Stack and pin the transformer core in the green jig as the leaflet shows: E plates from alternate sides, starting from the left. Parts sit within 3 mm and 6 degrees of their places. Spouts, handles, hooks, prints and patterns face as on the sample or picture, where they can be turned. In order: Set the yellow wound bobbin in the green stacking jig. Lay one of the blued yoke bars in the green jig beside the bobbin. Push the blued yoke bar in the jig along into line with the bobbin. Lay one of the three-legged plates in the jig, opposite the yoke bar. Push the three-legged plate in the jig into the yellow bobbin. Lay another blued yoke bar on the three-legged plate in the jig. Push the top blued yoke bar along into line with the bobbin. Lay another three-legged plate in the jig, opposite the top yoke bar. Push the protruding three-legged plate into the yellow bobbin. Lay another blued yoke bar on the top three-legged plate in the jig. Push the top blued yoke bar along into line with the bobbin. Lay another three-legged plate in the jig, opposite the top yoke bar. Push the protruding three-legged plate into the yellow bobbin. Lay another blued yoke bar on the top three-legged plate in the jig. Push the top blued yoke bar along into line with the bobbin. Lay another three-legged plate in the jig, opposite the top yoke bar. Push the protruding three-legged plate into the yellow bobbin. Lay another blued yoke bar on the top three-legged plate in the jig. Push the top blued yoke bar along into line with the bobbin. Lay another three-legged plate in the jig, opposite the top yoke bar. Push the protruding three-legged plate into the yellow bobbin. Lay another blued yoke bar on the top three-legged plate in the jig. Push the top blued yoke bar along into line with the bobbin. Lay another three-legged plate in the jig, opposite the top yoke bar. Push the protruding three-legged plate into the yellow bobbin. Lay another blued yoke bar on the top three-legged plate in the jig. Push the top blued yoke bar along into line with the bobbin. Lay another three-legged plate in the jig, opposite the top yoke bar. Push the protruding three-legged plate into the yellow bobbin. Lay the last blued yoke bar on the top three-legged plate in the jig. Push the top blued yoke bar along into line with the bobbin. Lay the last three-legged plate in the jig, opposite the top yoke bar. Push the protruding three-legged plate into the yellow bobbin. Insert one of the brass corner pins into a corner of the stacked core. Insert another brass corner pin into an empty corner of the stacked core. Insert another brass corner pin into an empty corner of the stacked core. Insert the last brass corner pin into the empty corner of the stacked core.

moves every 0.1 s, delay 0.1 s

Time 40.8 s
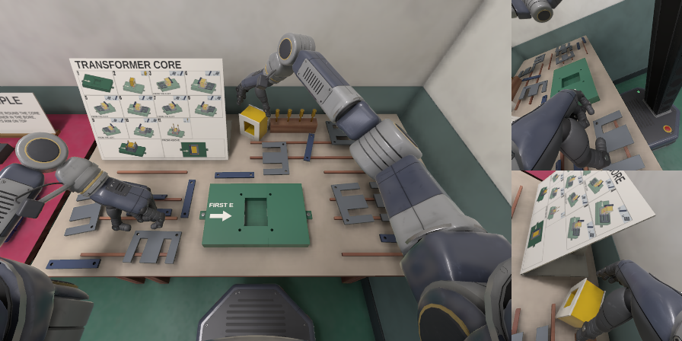C555 R494618391501600501417500556096t515491624i521602626m504604625r488604622l472602603e556581313 L430628290500595468400500499027t516482607i516423608m506456574r490460566l479461560e375592240 E500555

hold
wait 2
L501499499
hold
L502499498
hold
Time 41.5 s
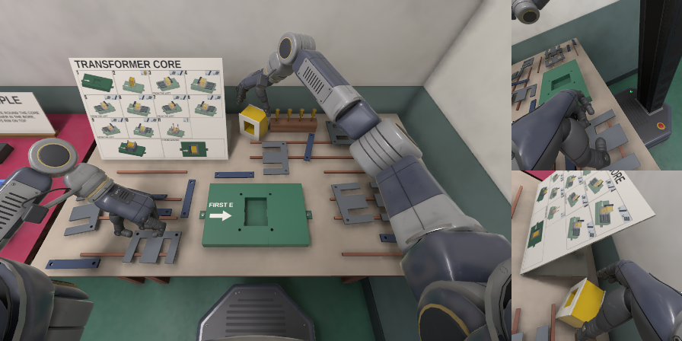C555 R494617391501600501417500556096t515491624i521602626m504604625r488604622l472602603e556580313 L430629289499594467400500503027t516482607i516423608m506456574r490460566l479461560e375591240 E500555

hold
L501499499
hold
R501501499
R501507500
R500515500500499501500
R500520500499499501500
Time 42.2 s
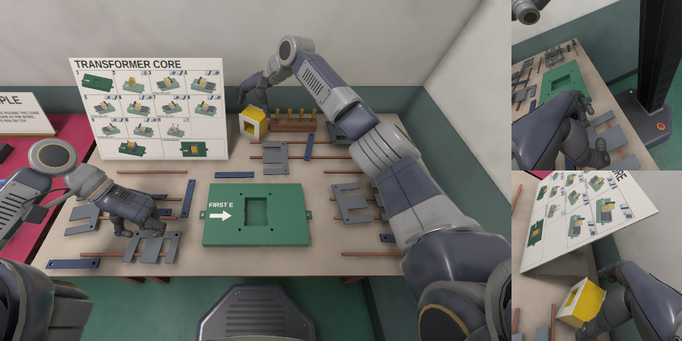C555 R494621392500600501417500555096t515491624i521602626m504604625r488604622l472602603e556582313 L430629289499594467400500503027t516482607i516423608m506456574r490460566l479461560e375591240 E500555

R500521499
R500519499
R500516499
R501509499
hold
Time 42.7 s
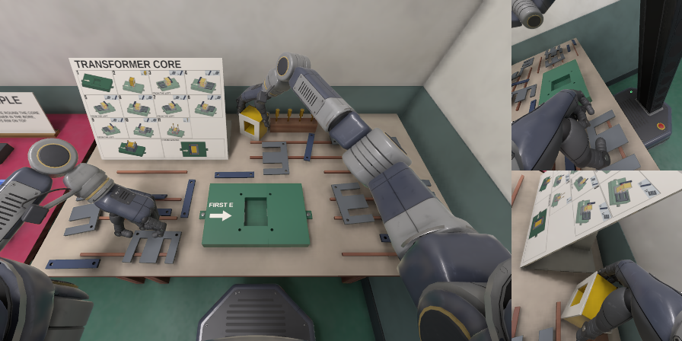C555 R493630392500600500417500555096t515491624i521602625m504604625r488604622l472602603e554585312 L430629289499594467400500503027t516482607i516423608m506456574r490460566l479461560e375591240 E500555

hold
Ri500501500
Rt500505500i500502499m500497500r500497500
Rt500507501i500501500m500495500r500495500l500499501
Rt500506500m500495500r500495500
Rt500505500m500495500r500495500
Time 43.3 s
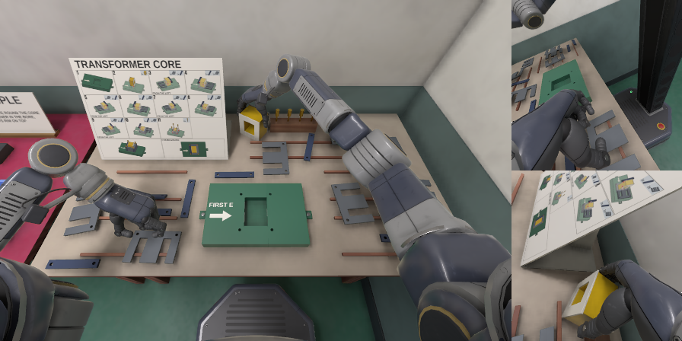C555 R493630392500600500417500555090t515497625i521604625m504599625r488599622l472602604e554586312 L430629289499594467400500503027t516482607i516423608m506456574r490460566l479461560e375591240 E500555

Rt500504500m500495500r500495500l500497502
Rt500505500m500495500r500495500l500497502
Rt500505500m500499500r499500500l500497502
Rt500505500m500501500r500501500l501497502
Ri500496501m500499500r500499500l501496502
Rt500513500i500491502m500495500l500499500
Rt501522499i500487503m500493500r500497500l500498501
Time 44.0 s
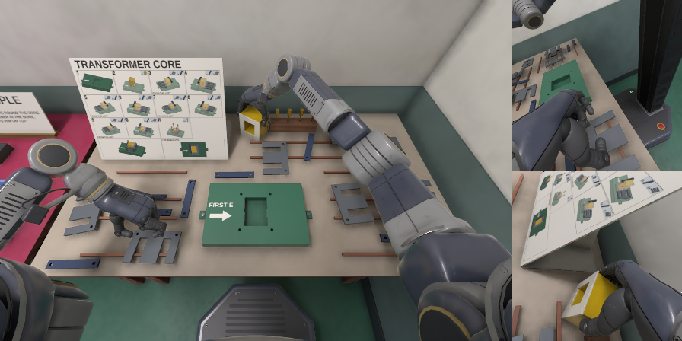C555 R493630392500600500416500555079t515504624i521600626m504595625r487595621l472597606e554586312 L430629289499594467400500503027t516482607i516423608m506456574r490460566l479461560e375591240 E500555

Rt501526498i500488502m500492500r500496500l501500500
Rt501527498m500491500l500501499
Rt501526498r500495501l500498501
Rl500497501
Rl500497501
Rr501497500l500499500
R501498498l501496502
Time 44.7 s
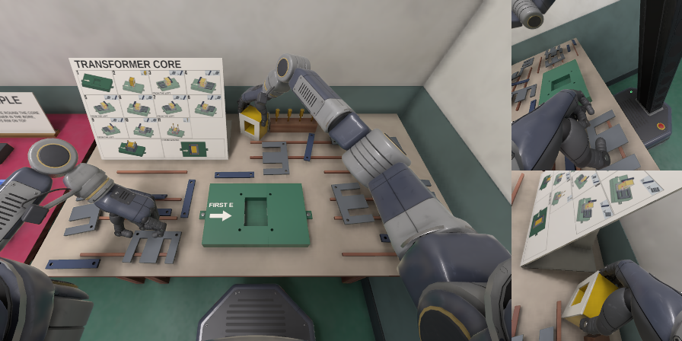C555 R493630392500600500416500555076t516505625i521596626m504594625r487594622l472596606e554585312 L430629289499594467400500503027t516482607i516423608m506456574r490460566l479461560e375591240 E500555

R501495498
R501491499
R501486499r500496500l500498501
R500483498
R500484498t499527497l500498501
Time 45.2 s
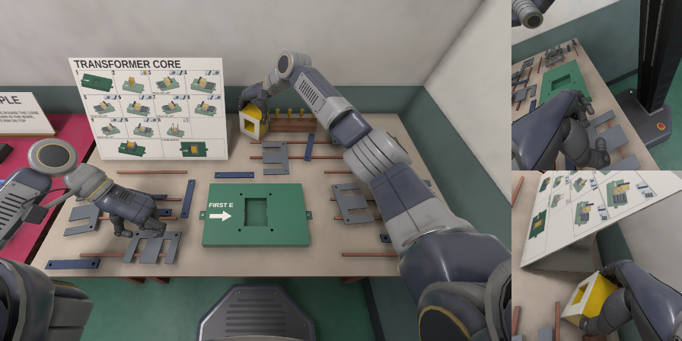C555 R493626391500600500417500555076t517505625i521596626m504594625r487594622l472596607e554584312 L430629289499594467400500503027t516482607i516423608m506456574r490460566l479461560e375591240 E500555

R501487499
R501489499
hold
hold
R501497498t497526497i500492501l501498501
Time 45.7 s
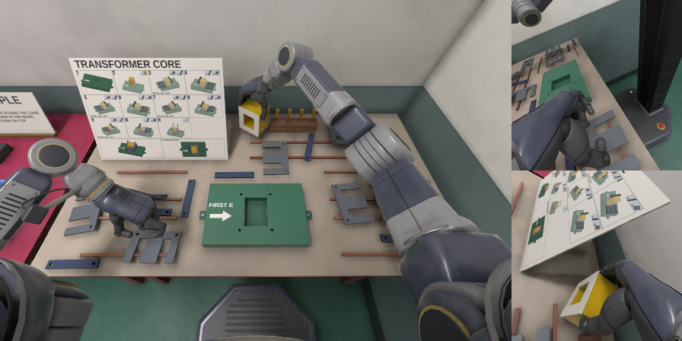C555 R493623392500600500417500555075t516505625i521596626m504594625r487594622l472596607e554583313 L430629289499594467400500503027t516482607i516423608m506456574r490460566l479461560e375591240 E500555

hold
R501497497
R501493489501504499500e512502498
R501489477501508499500e523508494
R501489463501512498500e528513490
R500490453500515498500e527515488
R499491447500517498500e523514488
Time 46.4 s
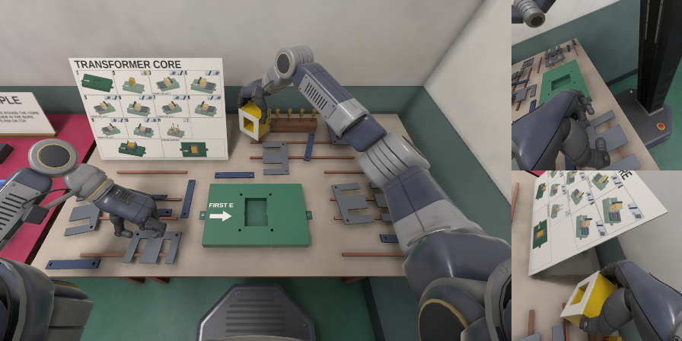C555 R493620380503600501425501566075t516505624i521596626m504594625r487594622l472596607e566589308 L430629289499594467400500503027t516482607i516423608m506456574r490460566l479461560e375592240 E500555

R499492445500518497500e516512490
R498494444500519497500e508510492
R499495443500519497500e502508495
R499495443499519496500e496506498
R499496444498519496500t497526497i500494501e489504502
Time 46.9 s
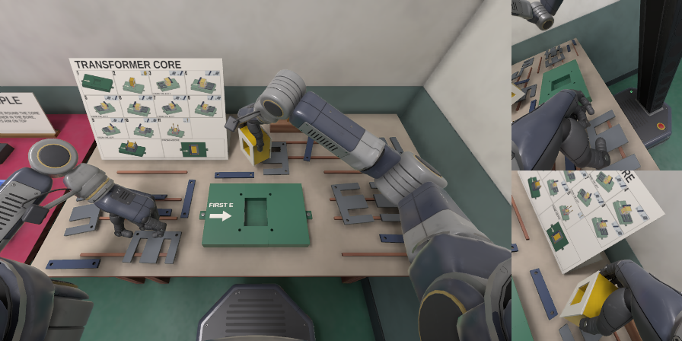C555 R493617351507600500452503588075t516505624i521596626m504594625r487594622l472596607e571595304 L430629289499594467400500503027t516482607i516423608m506456574r490460566l479461560e375591240 E500555

R499497444499519497500e483505503
R500498444499519496500e478505504
R499499447498518496500e478495509
R499501452498516497500e481482514
R500503462498513497500e486473517
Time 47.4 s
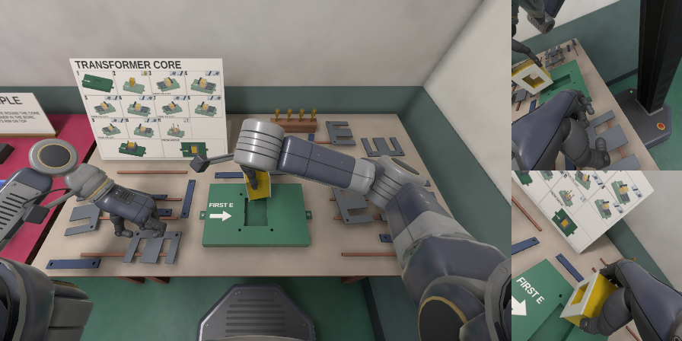C555 R492618322511599495485507599075t516505624i521596626m504594625r487594621l472596607e562594307 L430630289499594467400500503027t516482607i516423608m506456574r490460566l479461560e375592240 E500555

R500504473498509498500e490470516
R501503485499505498500t496527497i501493501e494478510
R501500494499502499500e497491504
R501498498e499497501
hold
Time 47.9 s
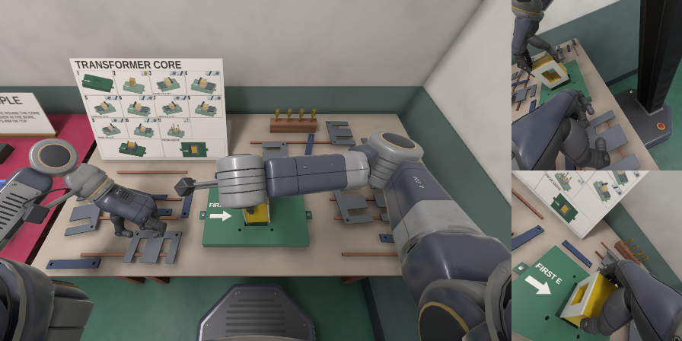C555 R492620312512599492498509600075t515505624i521596626m504594625r487594621l472596607e559585312 L430629289499594467400500503027t516482607i516423608m506456574r490460566l479461560e375591240 E500555

hold
R499500499500500499500
R498502498500501498500
R498503498
R498503499501501499500e496496502
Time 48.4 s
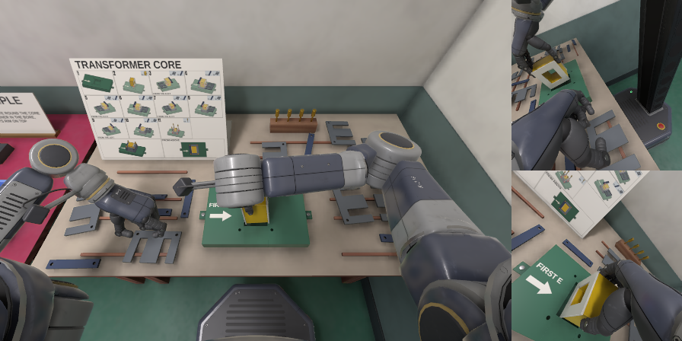C555 R492621312514599491498509600075t515505624i521596626m504594625r487594621l472596607e557586312 L430629289499594467400500503027t516482607i516423608m506456574r490460566l479461560e375592240 E500555

R500503499e500492503
R500502500e501491503
R499500501e500492503
R498500502t501526498m501490500r500495501e499493503
R501501502501500502500t502526498l499499501e506493502
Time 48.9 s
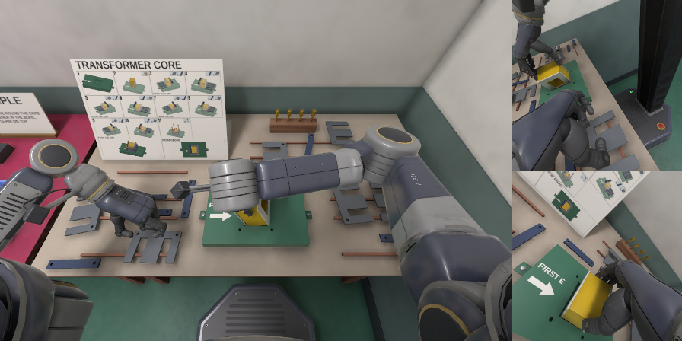C555 R490622312514599492499508600075t512505624i522596626m504595625r488594621l473594607e557582314 L430630289499594467400500503027t516482607i516423608m506456574r490460566l479461560e375592241 E500555

R504502500503500504500e511494501
R506504499504500504500e510498499
R506504498503500503500e510500499
R505504498502500503500e509499499
R505504498502501503500t501527497i499494501m500491499r499498500e508499499
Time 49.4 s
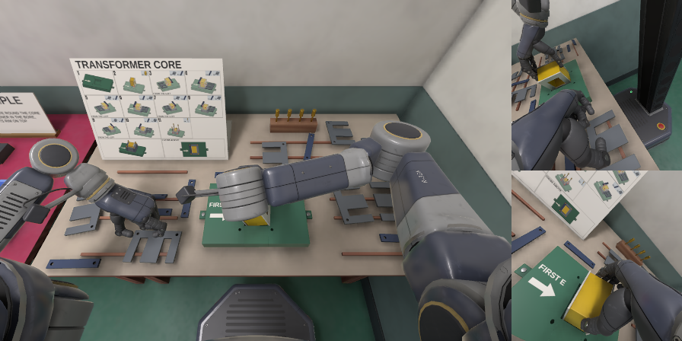C555 R491624312508600496498504600075t514505624i522596626m504594626r488593622l472593608e561580313 L430629289499594467400500503027t516482607i516423608m506456574r490460566l479461560e375592241 E500555

R505504497502501503500e508500499
R504505498502500502500e507501499
R504505499502500502500e505502498
R503505499
R502505499
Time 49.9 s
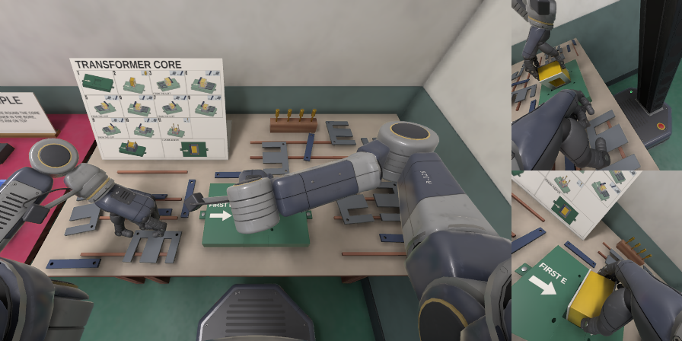C555 R493626311504600500498501600075t514506624i521597626m504595625r487594622l472593608e564580313 L430629289499594467400500503027t516482607i516423608m506456574r490460566l479461560e375591241 E500555

Rt502526498i500492502
hold
hold
R502502499
R502500499
R504496500499500505500
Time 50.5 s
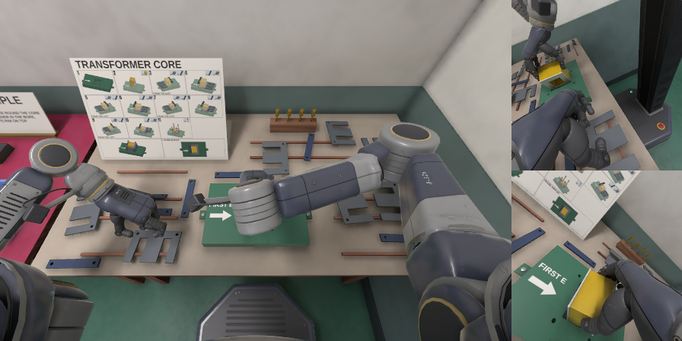C555 R493626311504600499498501600076t515506624i521598626m504595625r487594622l472593608e564580313 L430629289499594467400500503027t516482607i516423608m506456574r490460566l479461560e375592241 E500555

R505492501498499511500
R506489501497499514500
R506487501498499515500e535505484
R505487500498499514500e535505483
R504488500498499513500e531506482
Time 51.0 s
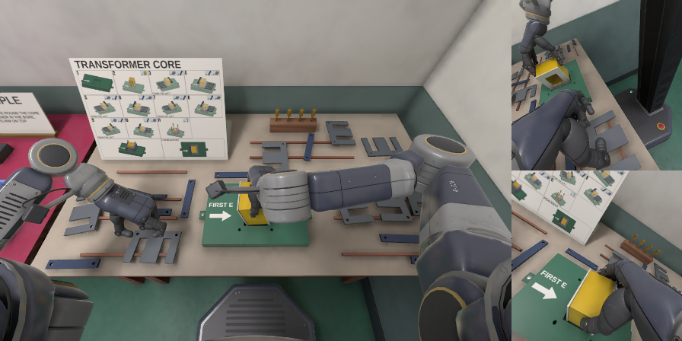C555 R494622311480598494495505600076t515506625i521598626m504595625r487594622l472593608e581584305 L430629289499594467400500503027t516482607i516423608m506456574r490460566l479461560e375591240 E500555

R503492500499499508500
R502496499500500503500
hold
hold
hold
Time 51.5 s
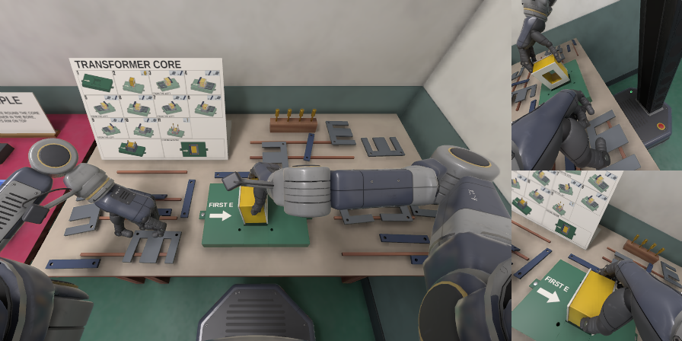C555 R494620311473596493495505600076t515506625i521598626m504595625r487594622l472593608e586585302 L430629289499594467400500503027t516482607i516423608m506456574r490460566l479461560e375591240 E500555

hold
R501499499
hold
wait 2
R502499499500499501500
R502501499499498502500
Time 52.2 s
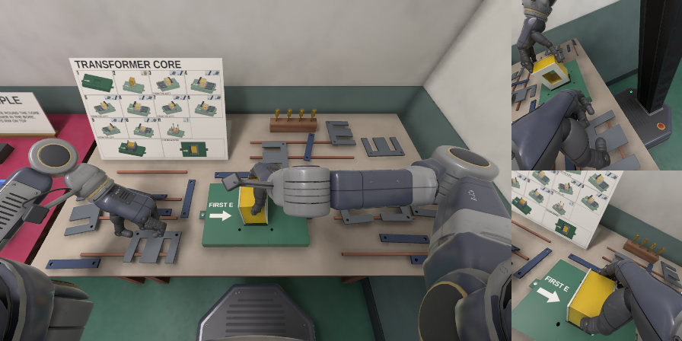C555 R494620311473596493494505600076t515506625i521598626m504595625r487594622l472593608e586585301 L430629289499594467400500503027t516482607i516423608m506456574r490460566l479461560e375591240 E500555

R502502499
R502503499
R500502500
R498500501
R498500502
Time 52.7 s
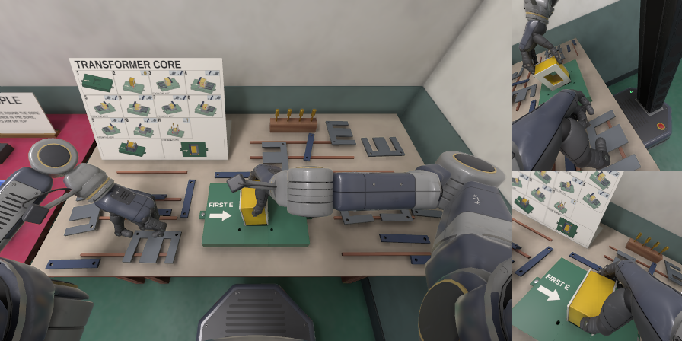C555 R494622312471595492493506600076t515506625i521598626m504595625r487594622l472593608e588587300 L430629289499594467400500503027t516482607i516423608m506456574r490460566l479461560e375591240 E500555

R501501500502500502500
R504502498503499504500
R505502497504500505500
R504503497503500504500
R504503498503500503500
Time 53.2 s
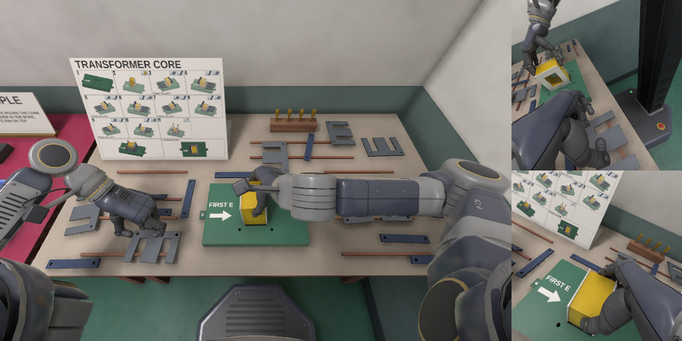C555 R495624311466594495492502600076t515506625i521598626m504595625r487594622l472593608e592590295 L430629289499594467400500503027t516482607i516423608m506456574r490460566l479461560e375591241 E500555

R504503497503500502500
R503503497502500503500
R503503497502500502500
R503503497502500502500
R502503498
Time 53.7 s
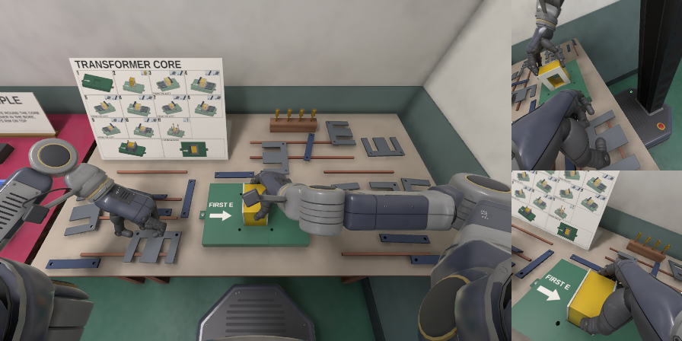C555 R496627311462593499492498600076t515506625i521598626m504595625r487594622l472593608e596592290 L430629289499594467400500503027t516482607i516423608m506456574r490460566l479461560e375591240 E500555

R501503498e502499498
R501502498e501498500
Re501499500
hold
hold
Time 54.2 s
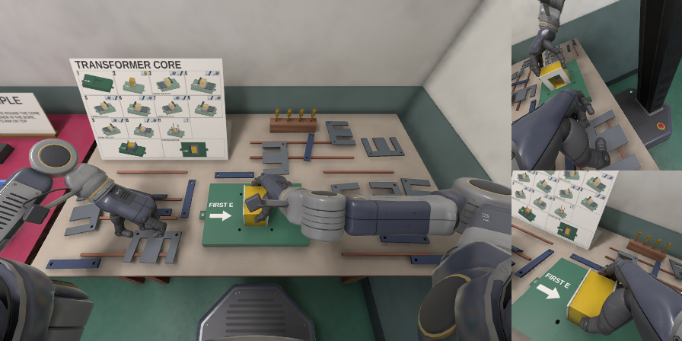C555 R496628310462592499492497600076t516505625i521599626m504595625r487594622l472593608e596592289 L430629289499594467400500503027t516482607i516423608m506456574r490460566l479461560e375592241 E500555

R500502499t499514500i500495501m500495501r500498500
Rt500501500i500499500m500499500r500499500
Rt500499500i500501500m500501500r500502500l500501500
R501500499t500498500i500502500m500503500r500503500l500503499
R501495499t500497500i500503500m500504500r500504500l500504498
R500490499t499490500i500502499m500507500r500507500l500508496
R500484498t499488499i500503499m500504500r500505500
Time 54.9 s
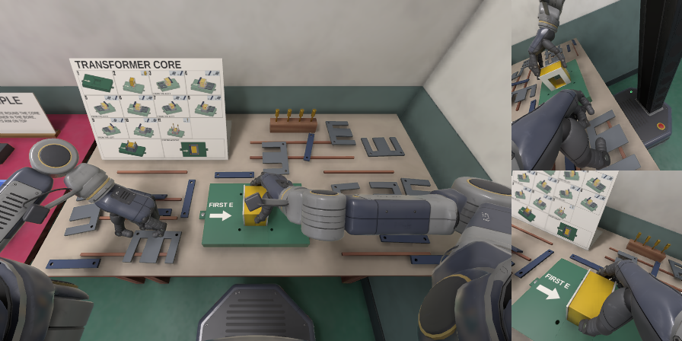C555 R496626310462592499492497600087t516499625i521601626m504600625r487599622l472596607e596592290 L430629289499594467400500503027t516482607i516423608m506456574r490460566l479461560e375592241 E500555

R500479499t499492500e498490509
R501477499e497488510
R501478499e497490509
R500487499t500501500i500499500
R500495499i500497501l500501499
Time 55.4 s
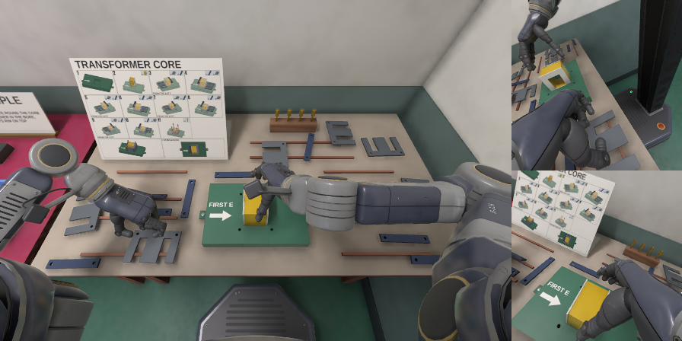C555 R496616310462592499492497600096t515492624i521605624m504602625r487602622l472600604e594587295 L430629289499594467400500503027t516482607i516423608m506456574r490460566l479461560e375591241 E500555

Ri500497501
hold
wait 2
R500500500
hold
hold
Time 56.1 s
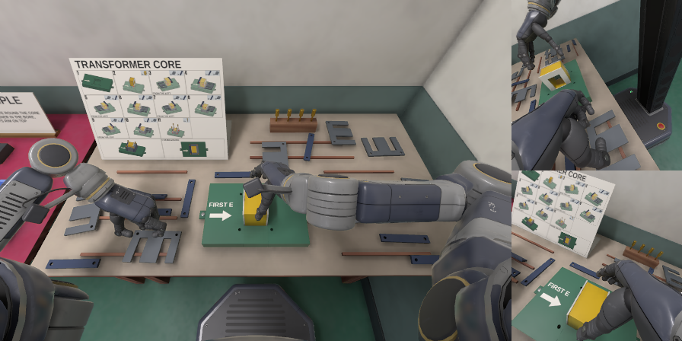C555 R496616311462592499492497600095t515492624i521602625m504602625r487602622l473598605e594587295 L430629289499594467400500503027t516482607i516423608m506456574r490460566l479461560e375591241 E500555

hold
R512496500500500498500 L494497497500506500500e495488505
R525493502500501496500 L487496496501513500500e490476509
R538494503500501494500 L482498495502517500500e489469511
R547497504500502492500 L481500494502519500500e490466512
